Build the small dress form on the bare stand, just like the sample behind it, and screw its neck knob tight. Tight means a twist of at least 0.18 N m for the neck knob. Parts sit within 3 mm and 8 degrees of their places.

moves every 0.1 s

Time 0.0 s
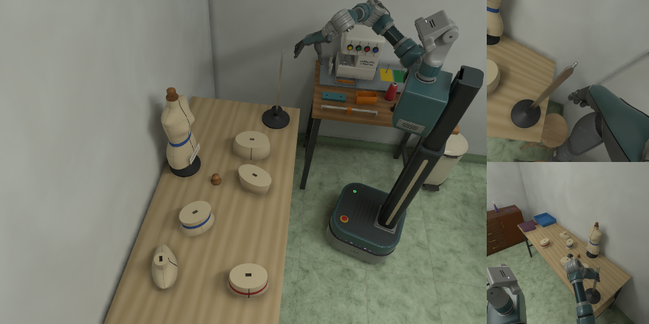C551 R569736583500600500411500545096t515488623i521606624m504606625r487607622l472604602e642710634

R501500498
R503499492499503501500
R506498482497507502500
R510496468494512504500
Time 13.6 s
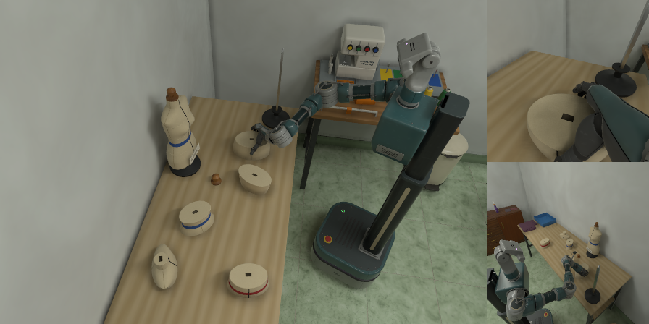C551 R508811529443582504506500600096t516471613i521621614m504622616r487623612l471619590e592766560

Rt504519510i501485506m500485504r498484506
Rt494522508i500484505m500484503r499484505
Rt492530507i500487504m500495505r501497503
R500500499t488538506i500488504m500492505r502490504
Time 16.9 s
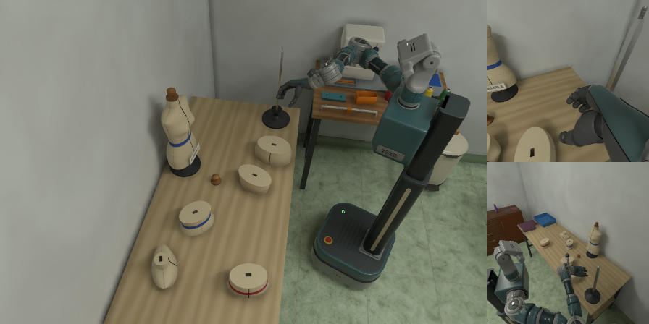C551 R545765545456581463437502578054t508526626i521594624m504594624r487593621l471619590e629742608

B473537499
B467545499
B463551499
B461555498
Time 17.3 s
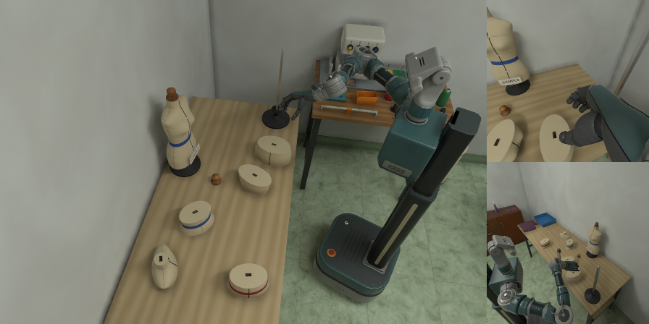C551 R546764523456582463437501578054t508526626i521594624m504594624r487593621l471619590e631742587

B460556498
B460556499
B461553499
B464548499
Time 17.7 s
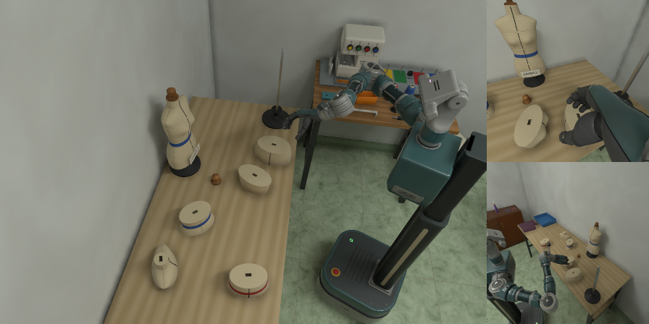C551 R548765495455582463438501578054t508526626i521594624m504594624r487593621l471619590e634743560

B469541499
B476533499
R500500500 B483524499
B491514499
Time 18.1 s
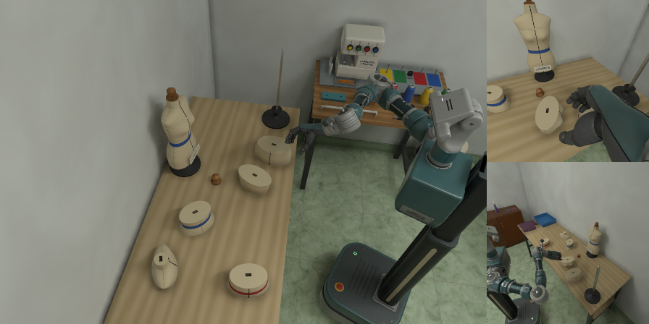C551 R550765478455582464438501578054t508526626i521594624m504594624r487593621l471619590e636743542

hold
hold
hold
hold
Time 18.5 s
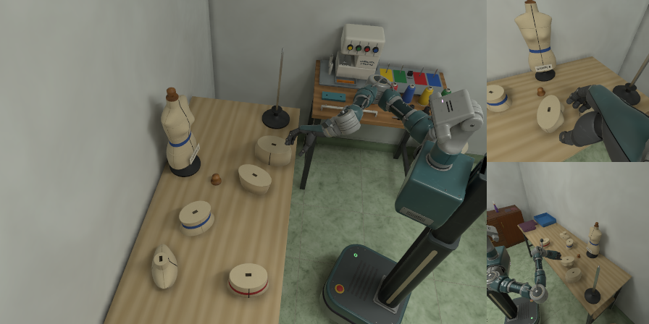C551 R550765477455582463438501578054t508526626i521594624m504594624r487593621l471619590e635743541

hold
hold
hold
hold
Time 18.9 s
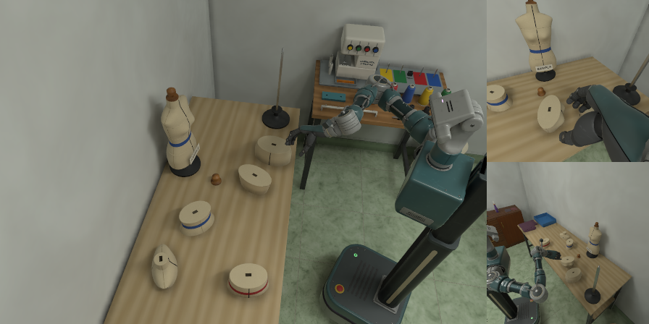C551 R550764477455582463438501578054t508526626i521594624m504594624r487593621l471619590e635742540

hold
R498508508500507500500t507491498i500483501m500483501r501485500l501468518
R495518519500515500500t507485498i500488501m500489501r501491500l501470518
R491528531500523500500t506481498i500497501m500497501r501499500l501479513
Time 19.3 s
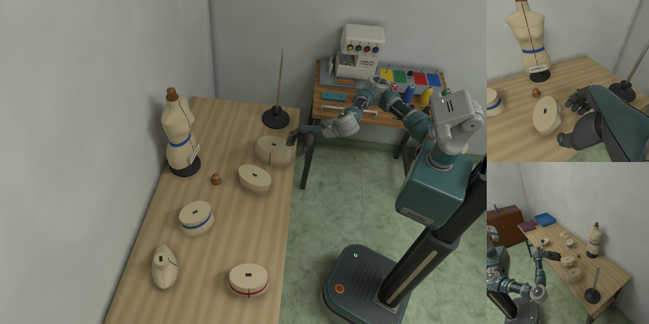C551 R549768481452582468445501584049t513519625i521583625m504583625r487583621l471596605e635744540

R489533537500527500500t502480499i500511500m500511500r500512500l500502500
R488536541501530500500t501481500i500517500m500516500r500514500l501508498e492517494
R488536541501530500500t500481499i500517499m500518500r500514500l500510496e489514492
R488535541501530500500t500482496i500517496m500518498r500518497l500511494
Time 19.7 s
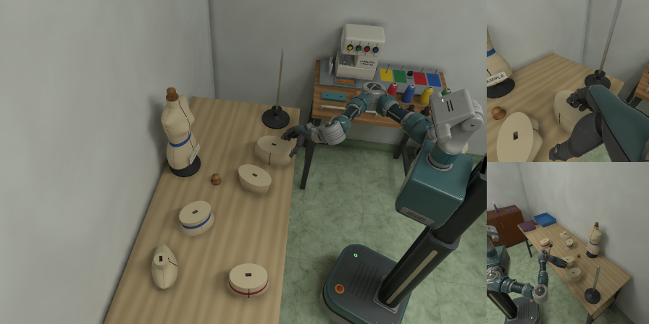C551 R544782498443582489482501598090t515494625i521600626m504599626r487597622l472600605e632751538

R488536540500530499500t500483492i500516492m500517494r500520494l500514490
R488533539500529500500t500484491i499514492m500518490r500520491l499517487
R489531534501526500500t498487492i500513491m500512492r500512493
R492524526501520500500t500492494m500508494r500507495e488509489
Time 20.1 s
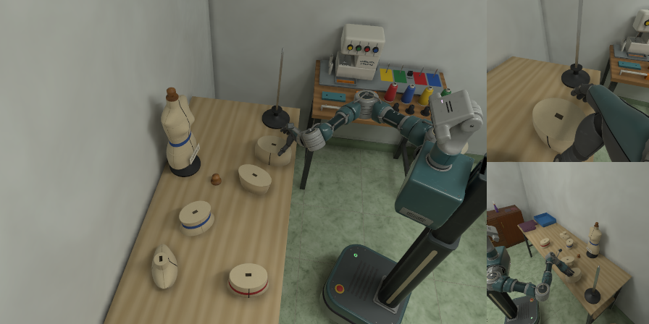C551 R539796515444582512521500598096t515475616i521618617m504620617r487620614l471616593e627759533

R494516517501513500500r500503497l500503497e491504492
R497506509500507500500i500502499e495503495
Re498502498
hold
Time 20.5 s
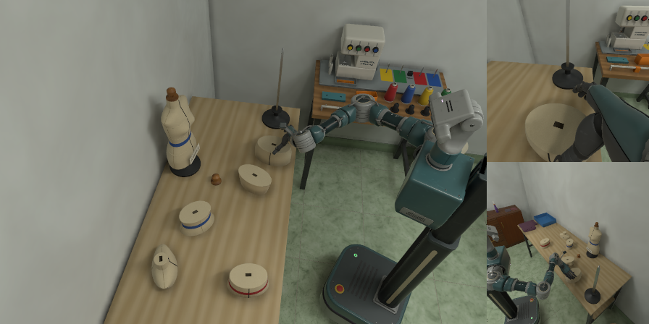C551 R537800520446582519533500594096t515471612i521622614m503623614r487623611l471619590e624760531

hold
Rt500499500
hold
hold
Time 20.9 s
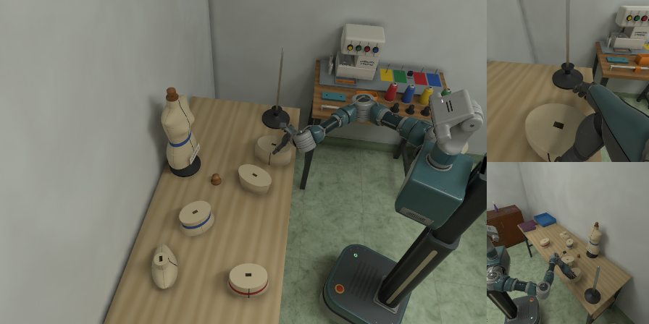C551 R537800520446582519533500594096t515471613i521622614m503623614r487623611l471619590e624760531

R500500498
hold
hold
R496507500
R493515501
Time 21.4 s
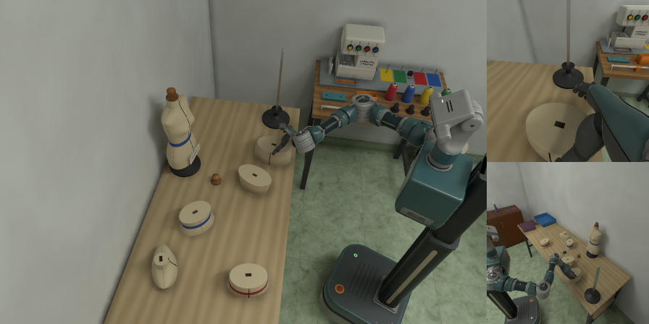C551 R536802520446582519533500594096t515470613i521622614m503623614r487623611l471619590e624760531

R491521502
R492521502
R493519502
R494514501500501500500
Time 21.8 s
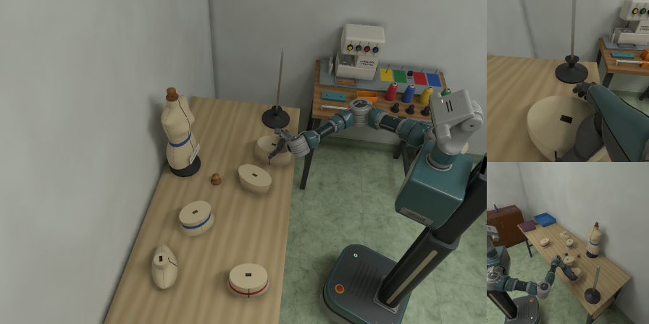C551 R533810521446582519533500594096t515470613i521622614m503623614r487623611l471619590e623764528

R497508500
hold
hold
hold
Rt505502504i501494505m500494506r500495506
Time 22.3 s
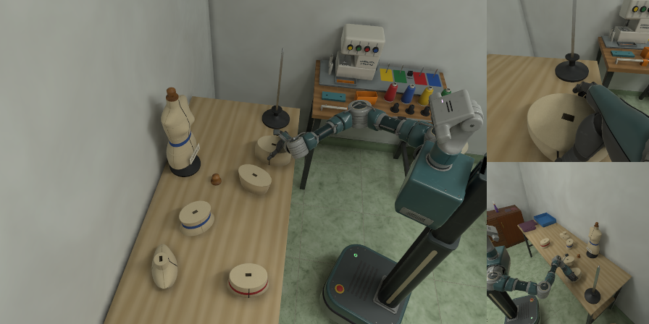C551 R532811522446582519534500594096t515470613i521622614m503623614r487623611l471619590e622765527

Rt506512508i501485506m500488505r499484506
Rt502521511i501484507m500486505r498484506
Rt494523508i500484506m500484504r499483505
Rt492530507i499493504m501496505r501496504
